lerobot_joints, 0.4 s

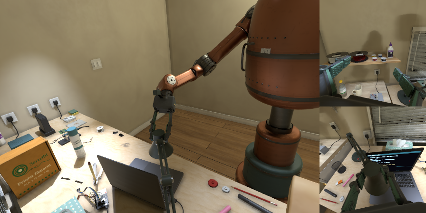R joints 48 12 -40 53 -102 44 -53, 677 154 1025, 31 74 -60, 93 -36 3, 49. L joints 155 63 72 143 -66 -110 11, 151 632 1444, 75 66 -7, 61 -73 -29, 138. Torso joints 604. Camera 689 743 1430, -5 -91 -42, -99 10 -11
{"right_j1.pos": 48.1, "right_j2.pos": 12.1, "right_j3.pos": -40.0, "right_j4.pos": 53.3, "right_j5.pos": -101.9, "right_j6.pos": 44.0, "right_j7.pos": -53.0, "right_grip.pos": 36, "left_j1.pos": 154.5, "left_j2.pos": 63.1, "left_j3.pos": 72.2, "left_j4.pos": 142.7, "left_j5.pos": -66.1, "left_j6.pos": -109.7, "left_j7.pos": 10.7, "left_grip.pos": 100, "t1.pos": 604.4}

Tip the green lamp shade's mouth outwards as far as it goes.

{"right_j1.pos": 48.8, "right_j2.pos": 13.8, "right_j3.pos": -42.4, "right_j4.pos": 54.7, "right_j5.pos": -105.5, "right_j6.pos": 44.0, "right_j7.pos": -49.2, "right_grip.pos": 29, "left_j1.pos": 154.5, "left_j2.pos": 63.0, "left_j3.pos": 72.2, "left_j4.pos": 142.9, "left_j5.pos": -66.1, "left_j6.pos": -109.7, "left_j7.pos": 10.6, "left_grip.pos": 100, "t1.pos": 604.5}
